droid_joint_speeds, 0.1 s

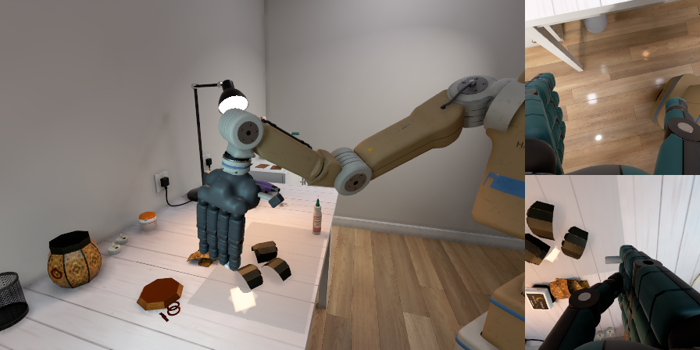R joints 53 27 68 19 -112 -33, 678 -369 165, 13 -12 -98, 82 58 4, 0, tips 0 10 181, 43 21 197, 14 21 197, -14 22 197, -43 21 197. L joints 40 29 81 -129 101 -131, 645 257 129, 21 -38 -90, -84 -55 3, 156, tips 0 97 180, 43 -93 183, 14 -93 183, -14 -93 183, -43 -93 183. Torso joints 464. Camera 832 153 488, -41 -86 -29, -90 44 -2

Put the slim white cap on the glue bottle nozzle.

[-0.55, -0.11, 1.11, -0.58, -0.12, 0.62, 1.00, 0.000, 0.000, 0.000, 0.000, 0.000, 0.000, 0.000, 0.000, 0.000, 0.000, 0.000, 0.000, 0.000, 0.000, 0.000, 0.00, 0.00, -0.01, 0.00, 0.00, -0.01, 0.00, 0.000, 0.000, 0.000, 0.000, 0.000, 0.000, 0.000, 0.000, 0.000, 0.000, 0.000, 0.000, 0.000, 0.000, 0.000, 0.000]
